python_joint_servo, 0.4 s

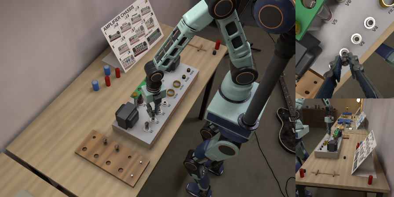R joints -28 22 13 125 -9 34 84, 323 247 958, 0 0 -100, -58 -81 1, 19. Torso joints 414. Base. Camera -54 912 2040, 32 -52 -79, -85 -52 0
arm.servo_j([-0.493, 0.383, 0.235, 2.184, -0.157, 0.595, 1.468])
arm.gripper.move(0.019)
torso.move(0.414)
base.move(0.000, 0.000, 0.000)

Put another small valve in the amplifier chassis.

arm.servo_j([-0.505, 0.424, 0.221, 2.183, -0.173, 0.555, 1.480])
arm.gripper.move(0.012)
